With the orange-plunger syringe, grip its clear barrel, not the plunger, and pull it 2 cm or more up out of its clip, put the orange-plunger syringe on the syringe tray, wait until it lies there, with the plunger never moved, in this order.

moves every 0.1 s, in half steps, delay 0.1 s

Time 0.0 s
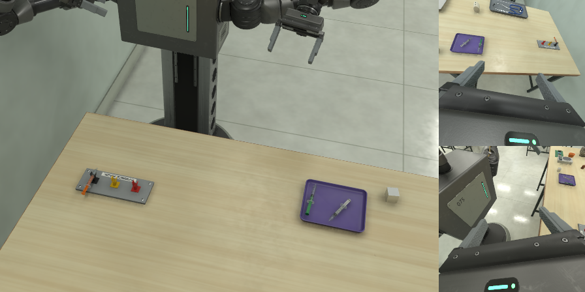C545 R424713616587549504517479404110e335732631 L556725575463554424410499543110e624719660

hold
L499504496
L496512487499502501500
L487526470497504506500
L478540454497506509500
L465554438496508510500
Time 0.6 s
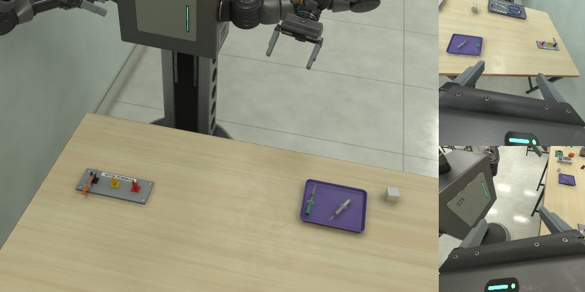C545 R424713616587549504517479404110e335732631 L555729571461552424410497544110e624721658

L453560428494510511500
L440562427494510511500
L430556429496510510495
L422552431496508510500
L415546436497508509488
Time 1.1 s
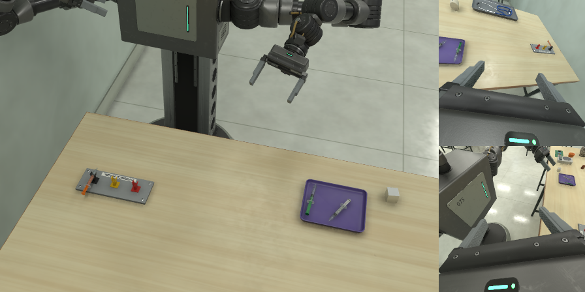C545 R424713616587549504517479404110e335732631 L541743553450546427415491552109e624728641

L409542439497506509500
L405536443499504507493
L400532447500502506500
L396528452503502503493
L393526454e415532378
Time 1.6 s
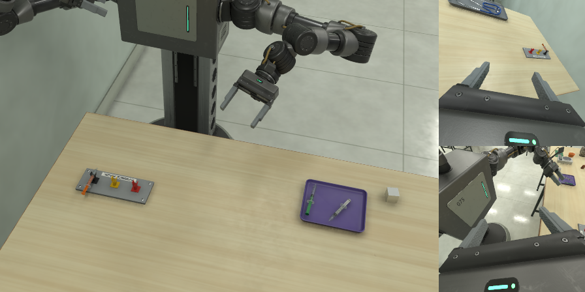C545 R424713616587549504517479404110e335732631 L517753539444542429418486556085e614738611

L394522457503498500494e406524385
L394518460504496499500e394516391
L391516463506496497493e384506398
L392514464507494496500e375496408
L394512466507492493493e372488416
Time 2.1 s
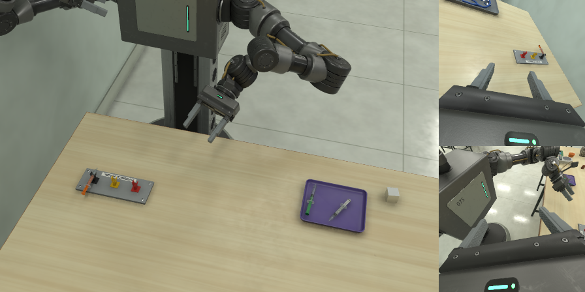C545 R424714616587549504517479404110e335732631 L490758528445545430417484554071e589744582

L392512470508490491500e368466426
L389512470510490490493e368438440
L392510473511488489500e369414456
L392508473511486489493e364400470
L395508476510484487500e357412483
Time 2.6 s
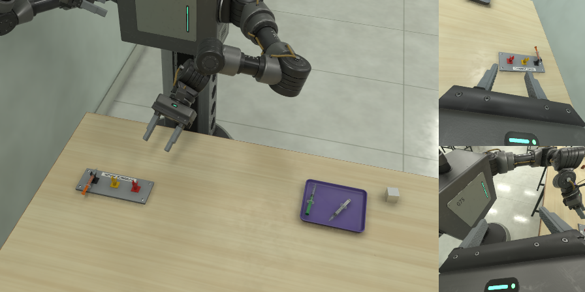C545 R424713616587549504517479404110e335732631 L462762520455555430412487546051e557733565

L397508474511484486493e350424496
L395512476513484487500e344442507
L395514476513484487493e339450521
L399518477511484486500e342470533
L409520475511486486500
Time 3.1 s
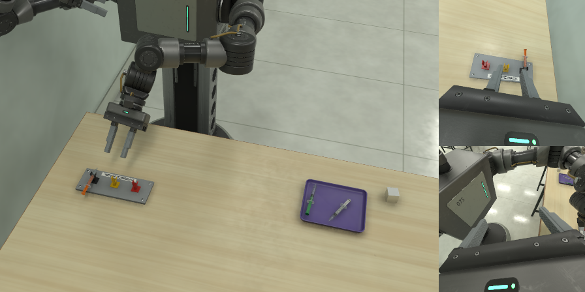C545 R424714616587549504517479404110e335732631 L435765513472567431405494532036e518716565

L430524479508488489500
L459526482506492494500
L481520487503494497500
L496510493501496499497
L499504499
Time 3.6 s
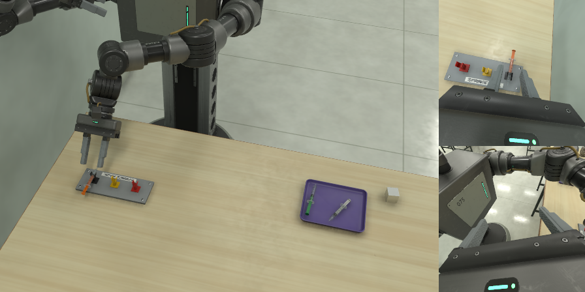C545 R424713616587549504517479404110e335732631 L422770509484572433403500524036e492716573

hold
hold
hold
hold
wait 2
L500508494
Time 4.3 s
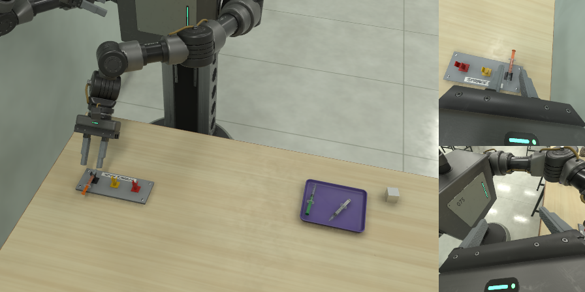C545 R424713616587549504517479404110e335732631 L422771509484572433403500524033e491717573

L498518484
L494530475501502501500
L491536469
L494532475
L496524484
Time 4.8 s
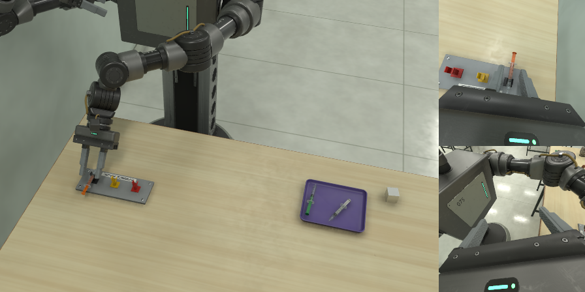C545 R424713616587549504517479404110e335732631 L421777503483573434403500524033e489721573

L497510492
hold
hold
L503500500500500500467
hold
hold
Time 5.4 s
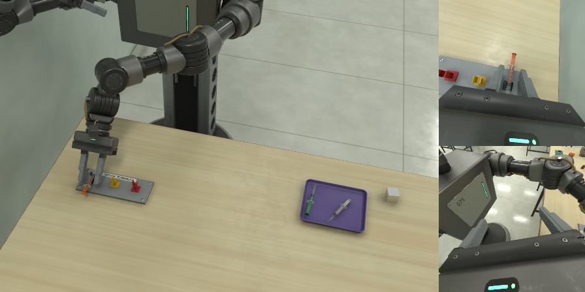C545 R424713616587549504517479404110e335732631 L420779502483573434403500525033e487723573

hold
hold
hold
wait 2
L500494500
L499490501
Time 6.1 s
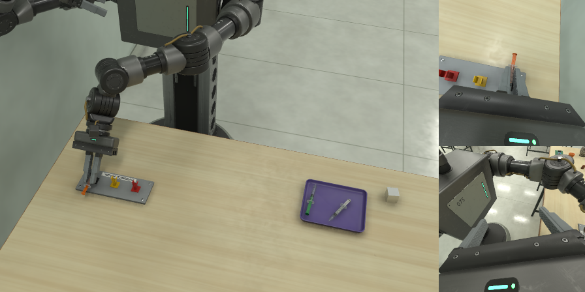C545 R424713616587549504517479404110e335732631 L420779502483573434403499524008e487723573

L499480501
L500472500
L500464503
L501466501
L500470500
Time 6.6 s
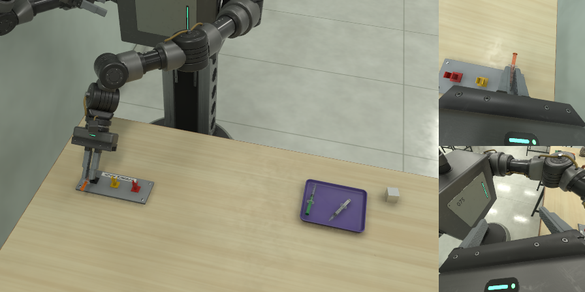C545 R424713616587549504517479404110e335732631 L420774502483573433403499524009e487720574

L500476500
L499484501
hold
hold
hold
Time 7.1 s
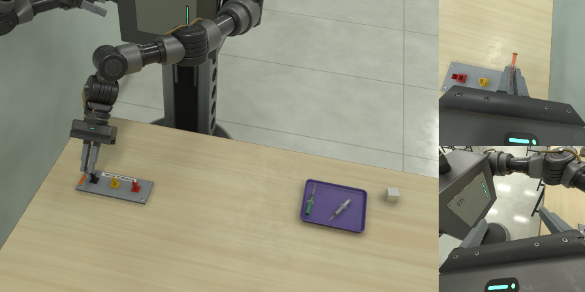C545 R424713616587549504517479404110e335732631 L420769502483573434403500525009e486717575

L513500498
L527498498
L552496495
L575496495500502500500
L598496492
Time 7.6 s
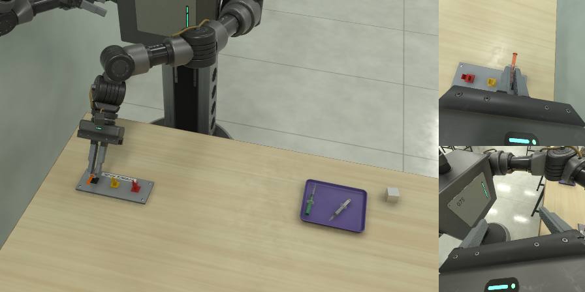C545 R424713616587549504517479404110e335732631 L427769501483573433403500524009e493716572

L609496492
L616494490501504499500
L617496492
L614496492503504500500
L614496492e616498499
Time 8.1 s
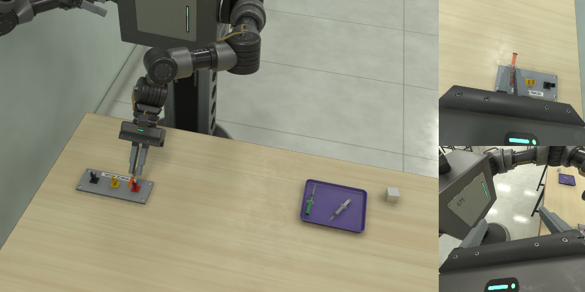C545 R424713616587549504517479404110e335732631 L455768499481573434404500527009e522715564

L614496492500504500500e612494506
L613498493501504499500e610500513
L614500492501504499500
L614498492
L616500490500504500500
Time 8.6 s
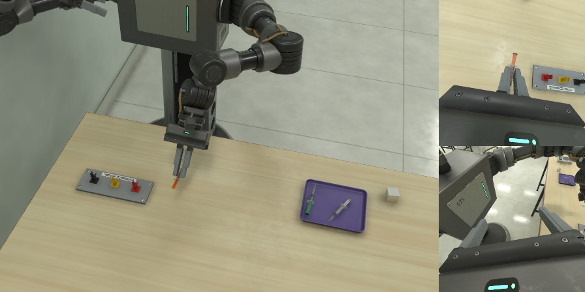C545 R424713616587549504517479404110e335732631 L484767497480573435405500530009e551716566

L614500492500504500500
L614500492501504501500
L613500493501504501500
L613502493501504499500
L613504493501504499500
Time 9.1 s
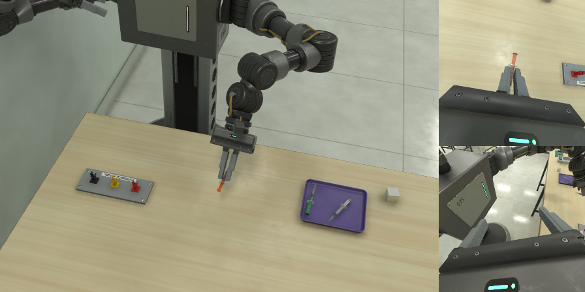C545 R424713616587549504517479404110e335732631 L514767495477573436406500533009e576720575

L613504493500504500500e568512545
L614506492e563510545
L614506492500502500500
L614508492500502500500
L614510492500504500500
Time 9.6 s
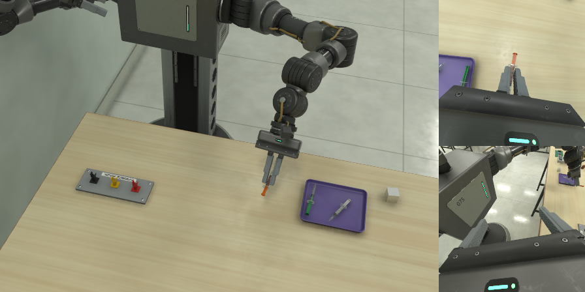C545 R424713616587549504517479404110e335732631 L543769493476574437407500536009e593723586

L614512492
L614518492
L607524493
L596536493
L579544494
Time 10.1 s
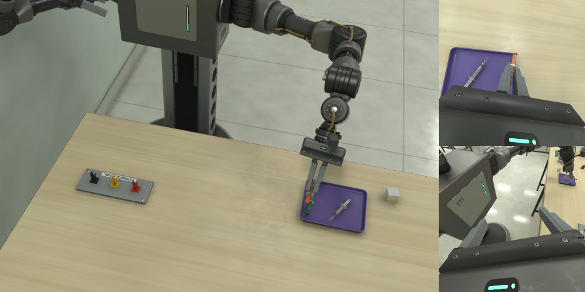C545 R424713616587549504517479404110e335732631 L571773491474574438407500538009e601727594

L551546497
L524540498
L506530500
L501520501
L499512501500502500500
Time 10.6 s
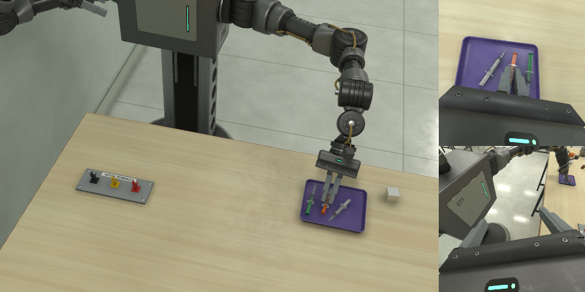C545 R424713616587549504517479404110e335732631 L580783490475574438407500538009e603731595

hold
hold
L500498500
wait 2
L500500500500500500515
L500500500500500500508
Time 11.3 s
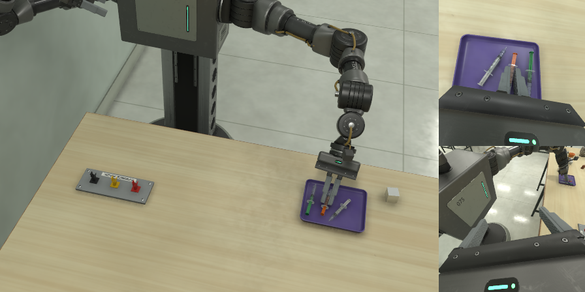C545 R424713616587549504517479404110e335732631 L580784490474574438408500538009e603732595

hold
hold
L500498500
L500492500
L500482503
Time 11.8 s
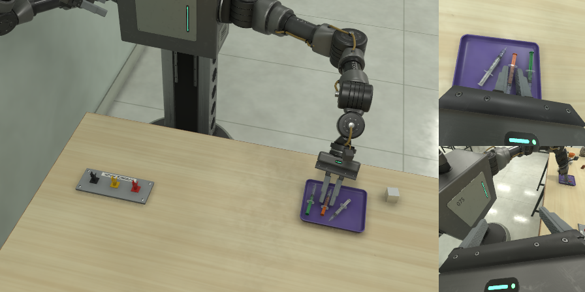C545 R424713616587549504517479404110e335732631 L580784490474574438408500538017e603732595

L501464504
L504450510500500500505
L507434518
L510428527501500499530
L512432531e512472520
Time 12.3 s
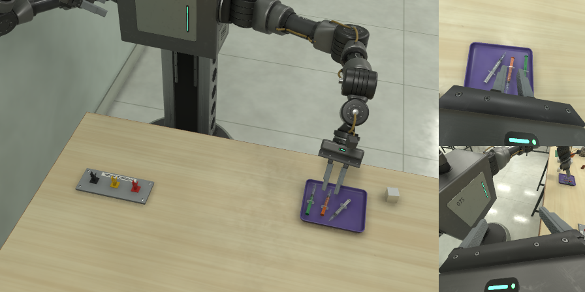C545 R424713616587549504517479404110e335732631 L582773493474574438408500538029e604729597

L509446528500500500539e512476520
L507462521
L504478513
L503490506
hold
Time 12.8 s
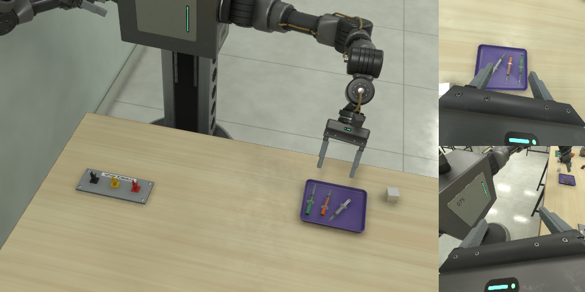C545 R424713616587549504517479404110e335732631 L584762498474574438408500538075e607724601

hold
hold
hold
hold
hold
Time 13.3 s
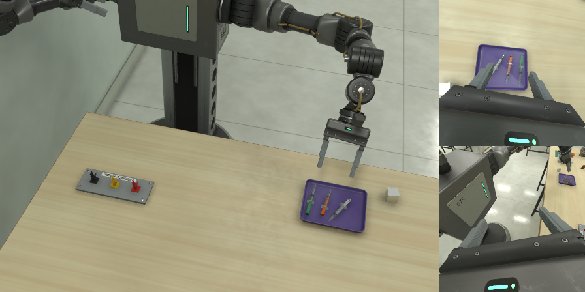C545 R424713616587549504517479404110e335732631 L584762498474574438408500538075e607724601

hold
hold
hold
hold
hold
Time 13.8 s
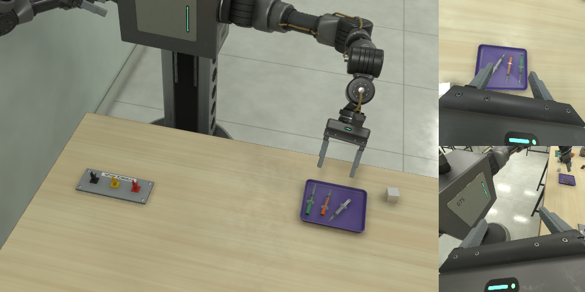C545 R424713616587549504517479404110e335732631 L584762498474574438408500538075e607724601

hold
hold
hold
hold
hold
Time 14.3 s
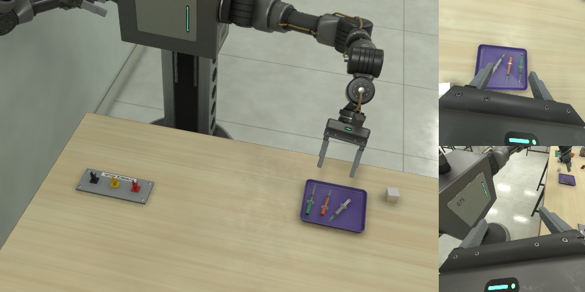C545 R424713616587549504517479404110e335732631 L584762498474574438408500538075e607724601

done
